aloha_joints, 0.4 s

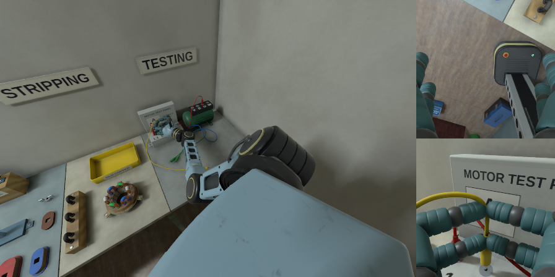R joints 25 -12 53 71 77 -44 -20, 648 -391 135, 100 -1 3, -1 -100 3, 0, tips 19 -6 108, 19 8 109, -19 8 107, -19 -6 108. L joints 95 64 -86 101 -86 98 -52, 474 309 291, 0 0 -100, 0 -100 0, 112, tips 19 66 131, 19 -66 131, -19 -66 131, -19 66 131. Torso joints 786. Base. Head -57 49. Camera 96 -64 663, 36 -55 -76, -84 -55 0
[1.665, 1.115, -1.509, 1.764, -1.501, 1.705, -0.916, 1.00, 0.019, 0.066, 0.131, 0.019, -0.066, 0.131, -0.019, -0.066, 0.131, -0.019, 0.066, 0.131, 0.437, -0.215, 0.923, 1.232, 1.350, -0.762, -0.351, 0.00, 0.019, -0.006, 0.108, 0.019, 0.008, 0.109, -0.019, 0.008, 0.107, -0.019, -0.006, 0.108, 0.786, 0.000, 0.000, 0.000, -0.992, 0.858]

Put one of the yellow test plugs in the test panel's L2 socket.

[1.665, 1.115, -1.509, 1.764, -1.501, 1.705, -0.916, 1.00, 0.019, 0.066, 0.131, 0.019, -0.066, 0.131, -0.019, -0.066, 0.131, -0.019, 0.066, 0.131, 0.458, -0.192, 0.941, 1.157, 1.400, -0.765, -0.428, 0.00, 0.019, 0.002, 0.102, 0.019, -0.005, 0.098, -0.019, -0.004, 0.098, -0.019, 0.005, 0.098, 0.786, 0.000, 0.000, 0.000, -0.991, 0.858]
